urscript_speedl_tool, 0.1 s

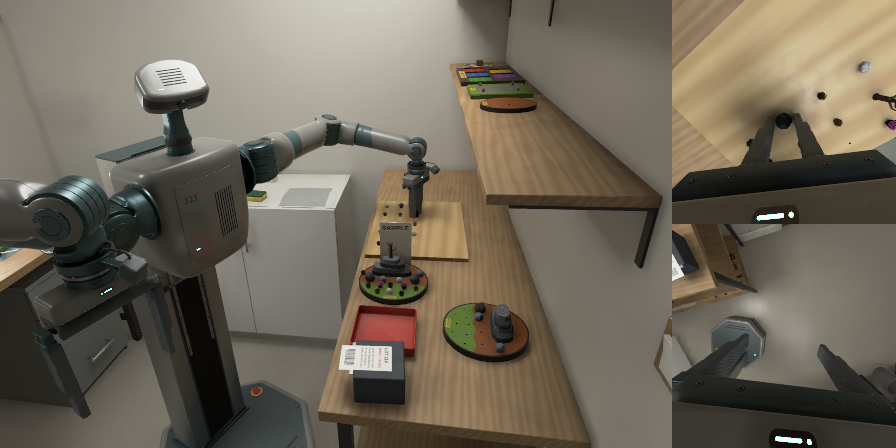R -331 458 481, 0 100 0, -55 0 -83, 128. L 266 748 1586, 0 100 0, -61 0 -79, 37. Base. Camera 780, -3 44 90, 100 6 0

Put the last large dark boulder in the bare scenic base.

speedl(in_tool([0.000, 0.000, 0.000, 0.00, 0.00, 0.00]), a=5) # right
rq_move(0) # right
speedl(in_tool([0.000, 0.000, 0.000, 0.00, 0.00, 0.00]), a=5) # left
rq_move(189) # left
set_base([0.000, 0.000, 0.00])
